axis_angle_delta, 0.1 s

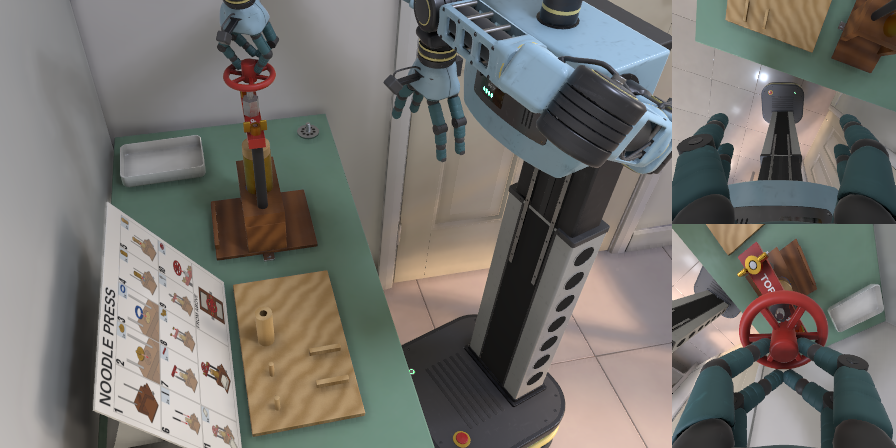R 456 -352 415, -13 -13 -98, 67 -75 1, 22, tips 19 -19 130, 19 19 131, -19 6 126, -19 -7 126. L 286 -13 412, 0 0 -100, 0 -100 0, 112, tips 19 66 131, 19 -66 131, -19 -66 131, -19 66 131. Base. Camera 866 692 1083, -35 -61 -71, -87 49 1

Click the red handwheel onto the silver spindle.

right position: 0.1 0.6 0.0; rotation: 0.93 0.11 0.34 0.7; gripper: 0.7; thumb: 0.0 1.1 -0.4; index: 0.0 -1.8 -0.7; middle: 0.0 -0.5 -0.2; ring: 0.0 0.5 -0.2
left position: -0.1 -0.1 0.0; rotation: -0.29 -0.95 -0.14 0.1
base: 0.0 0.0 0.0
